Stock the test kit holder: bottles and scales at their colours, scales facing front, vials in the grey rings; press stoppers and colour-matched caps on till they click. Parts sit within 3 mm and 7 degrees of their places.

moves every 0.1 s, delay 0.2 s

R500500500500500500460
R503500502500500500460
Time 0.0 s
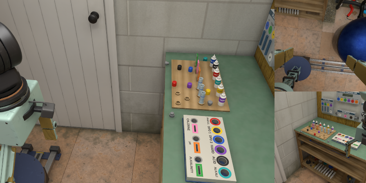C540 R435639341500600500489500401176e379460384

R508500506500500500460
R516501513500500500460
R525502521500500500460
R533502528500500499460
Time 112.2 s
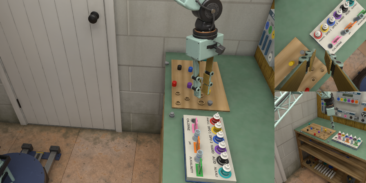C540 R567668457508598485415499448034e455533458

R513503552501494499500
R513506551501495499500
R512508549501496499500
R511512541500497499500
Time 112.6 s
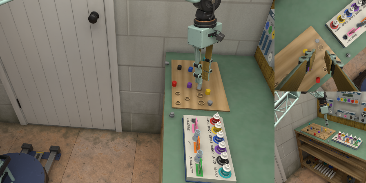C540 R573669480509599486420499440034e457542470

R507515529
R505515516
R503511506
R501506502
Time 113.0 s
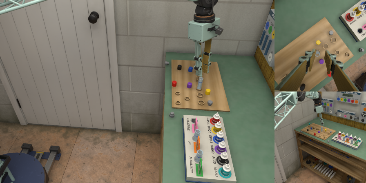C540 R577673498510598486422498437034e459557481

hold
hold
hold
R500505499
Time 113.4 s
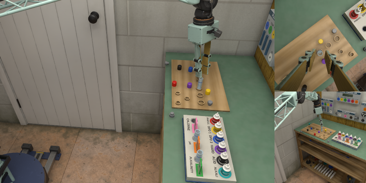C540 R577676500511598486422499437034e459560482

R500510499
R500515500
R499517500
R500515500
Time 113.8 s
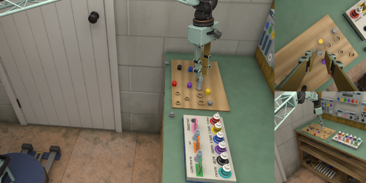C540 R577678499511599486422500437034e459561482

R500509500
R500504500
R500502500
R500502500
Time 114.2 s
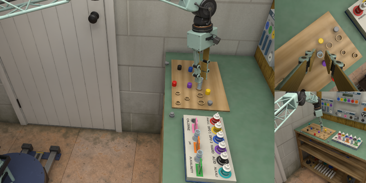C540 R577684499511599486422500437034e460564482

hold
R500500500501500500484
hold
R500500500500500500500
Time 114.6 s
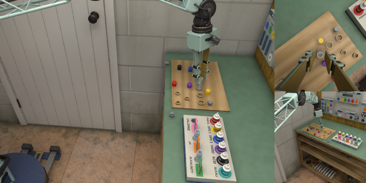C540 R577685499511598486422500437034e460565482

hold
hold
hold
R500497500
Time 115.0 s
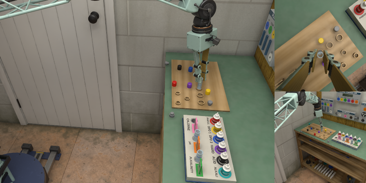C540 R577685500511599487422500437021e460565482

R500492500
R499486496
R497483489
R493484478500501500500
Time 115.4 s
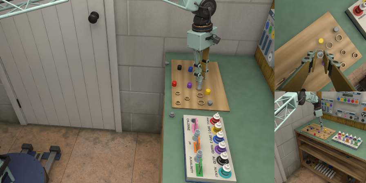C540 R577683499511599487422500437021e460563482

R490487466500503501500
R487490457501505501500
R486494453501507501500
R486496452500508501500
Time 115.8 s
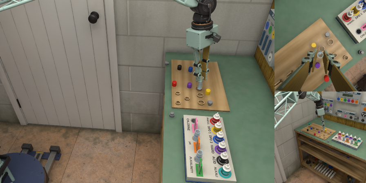C540 R574677488511598486421501439021e458551477

R486498452499508501500
R486500451499508502500
R486500452499508501500
R487501453499507501500
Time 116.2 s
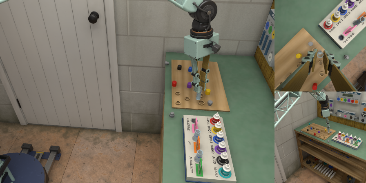C540 R568676467510599486414501449021e456538464

R487501456499506501500
R489501463499504501500
R491503472499503501500
R494503482
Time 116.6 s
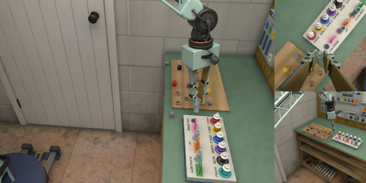C540 R562676447508599485409501458021e455532453

R497503490
R499503495
R500501498
hold
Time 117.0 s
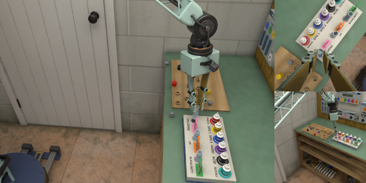C540 R560677439507599485409500459021e455530448

hold
hold
R500502500
R500504500
R500506500
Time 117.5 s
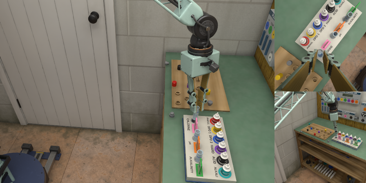C540 R560678439507599484409500459021e455530448

R500507500
R500509500
R499510500
R499511500
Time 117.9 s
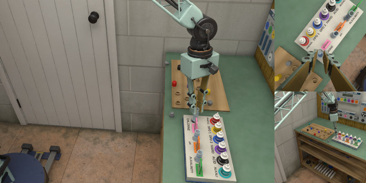C540 R560680439507599484409500459021e456532448

R500511500
R501509500
R500506500
hold
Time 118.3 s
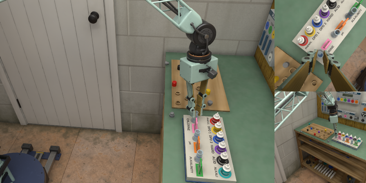C540 R560685439507599484409500459021e457535448

R500501500
hold
hold
R500500500500500500510
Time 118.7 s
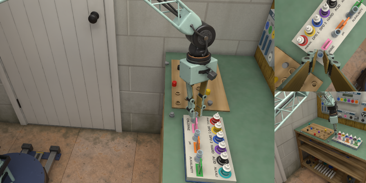C540 R560686439507599484409500459021e457536448

R500500500500500500508
hold
hold
hold
hold
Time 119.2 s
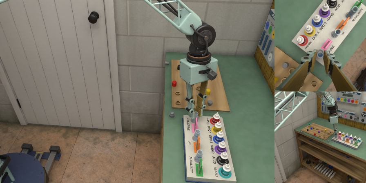C540 R560686439507599484409500459030e457536448

R500497500
R500492500
R499486501
R497482502
R493483505496501500500
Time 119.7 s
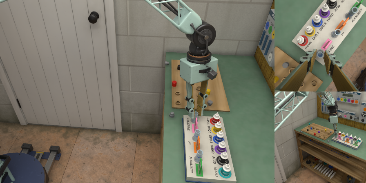C540 R560685439507599484409500459030e457535448

R487489509490504499500
R485494512485505498510
R486497512483505497500
R488499510482506497500
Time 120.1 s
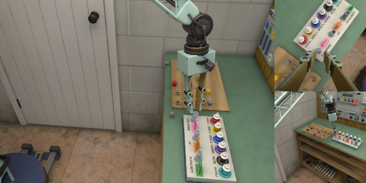C540 R557678441508597478408499462030e454528452

R488500508482506497500
R489500508482505497500
R489500508482505497500
R489501509482505496500
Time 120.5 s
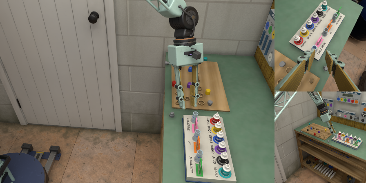C540 R551677445510589456405496470040e452528467

R489501508481505495500
R489503509481504495500
R488505510481504495500
R486508510482504495500
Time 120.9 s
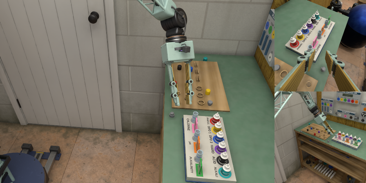C540 R546677449511575435402496478040e452535481

R486514511483503495500
R487521510486502496500
R491524507
R495521504497501499500
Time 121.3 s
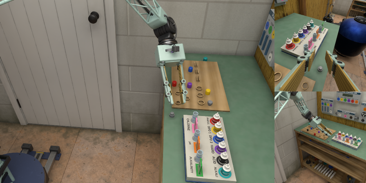C540 R540680453512556418401499484040e452548494

R498513501
R499507500
R500502500
hold
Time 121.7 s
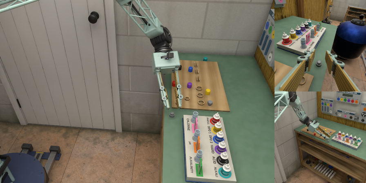C540 R538689455512550414401500486040e453559499

hold
hold
R499505500
R499511500
R500517500
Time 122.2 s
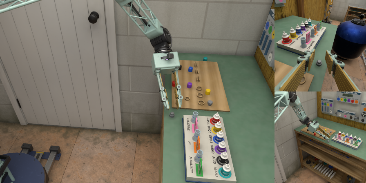C540 R538689455512550414401500486040e453560499

R500519500
R499516500
R500510501
R500505501
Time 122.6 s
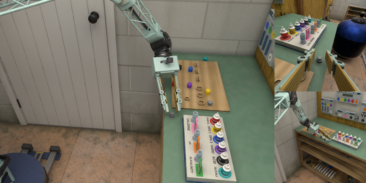C540 R538696455512550414401500486040e454565499

R500504500
hold
hold
hold
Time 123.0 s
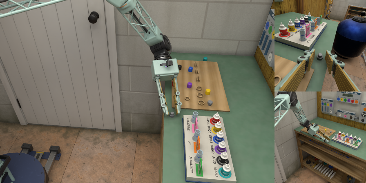C540 R537699455512550414401500486040e455568499

R500500500500500500461
hold
hold
hold
hold
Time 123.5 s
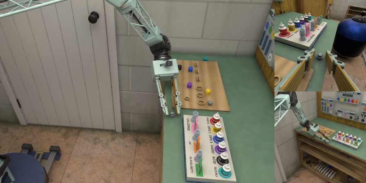C540 R537699455512550414401500486037e455568499

hold
R500499500
R500494500
R501488501
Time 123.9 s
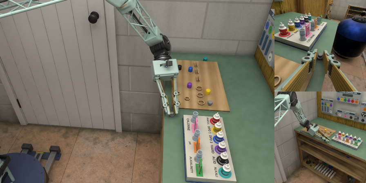C540 R537699455512550414401500486021e455568499

R505482506503500501500
R510480512506500501500
R513484516511501502500
R514492516516501502500
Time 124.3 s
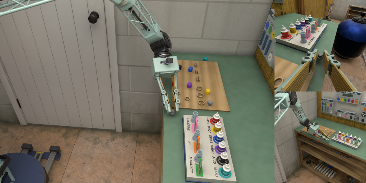C540 R538694456513551415401500485021e454563499

R514496515519500503500
R512497514520499503500
R512499514520500502500
R511500513520500502500
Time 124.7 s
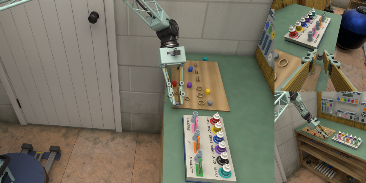C540 R544690463510567426401499486021e453554495

R510500512520500502500
R510499512520500502500
R510500511520500502500
R510501511520500503500
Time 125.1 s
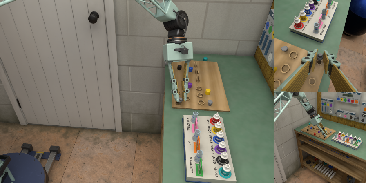C540 R549689469507584447401499486021e454545487

R510501512520500503500
R510501512520500502500
R511501512520500502500
R511502513520499502500
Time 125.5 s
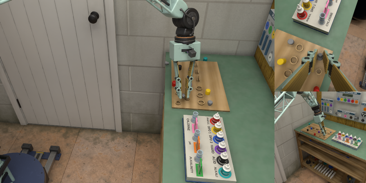C540 R553689475503596471401499486021e455542477

R512504514520500502500
R513504516520500502500
R515505517518500502500
R514508516514500501500
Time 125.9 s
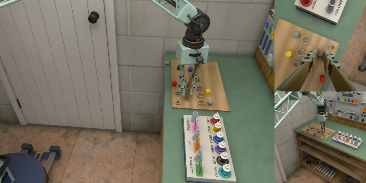C540 R558690481500600497401499486021e458545466

R509512510509500500500
R503513505
R501511502
R500507500
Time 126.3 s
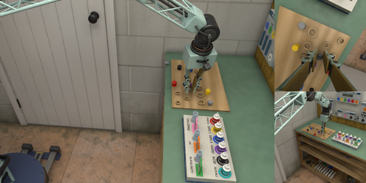C540 R563693487497599516401499485021e462555461

R500504500
R499503500
R499502500
hold
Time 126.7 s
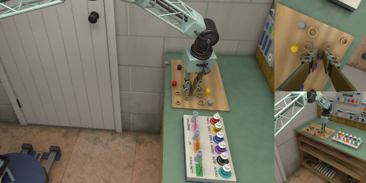C540 R564696488498598517401500485021e462557460

hold
hold
R500501500500500500510
R500501500500500500508
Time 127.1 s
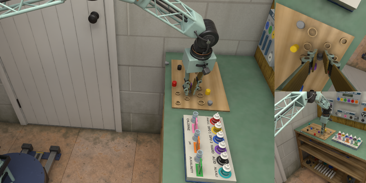C540 R564696488497598517401500485021e463557460

hold
hold
hold
hold
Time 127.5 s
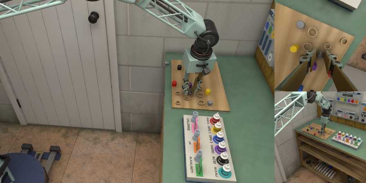C540 R564696488497598517401500485030e463557460

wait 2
R500497500
R500491500
R500483500
R500476500
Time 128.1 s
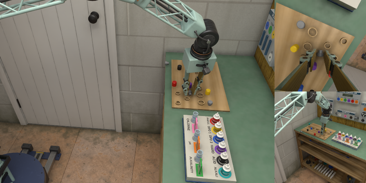C540 R564696488497598517401500485030e462557460

R500477500498500500500
R500485501495500500500
R500495503491500499510
R500498504487500499500
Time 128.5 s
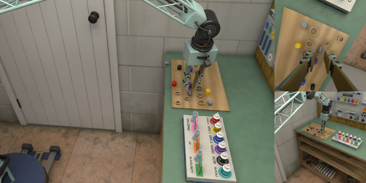C540 R563686487498599515401500485030e461550460

R500498504483500498500
R500500504481500497500
R499499505481500497500
R500499505480500497500
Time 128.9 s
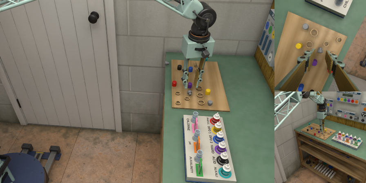C540 R563686489500600497401500485040e459549469

R500501504480500497500
R499501505480500497500
R499500505480500497500
R500500505480500497500
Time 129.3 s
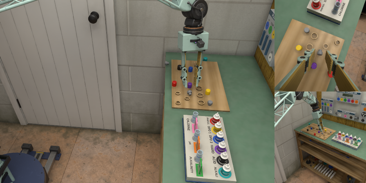C540 R563685491504595470401500486040e457554484

R500502504479500497500
R500501504480500497500
R499502504482499497500
R499502503484499498500
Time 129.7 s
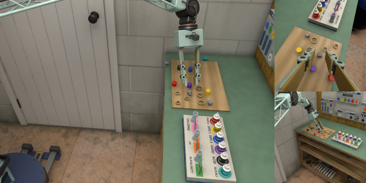C540 R563685493508584446401500486040e455566497

R499504503488500498500
R500505501493500499500
R500502500496500499500
hold
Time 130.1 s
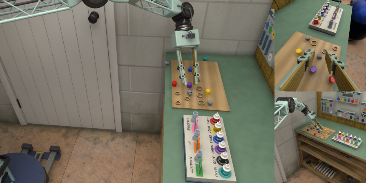C540 R563686494510573432401500486040e454581506

hold
hold
hold
R500502497505500501500
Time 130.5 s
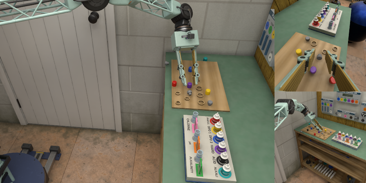C540 R563686494510571430401500486040e453585507

R501504494510500502500
R501507492514501502500
R501512496516501502500
R500513498514501502500
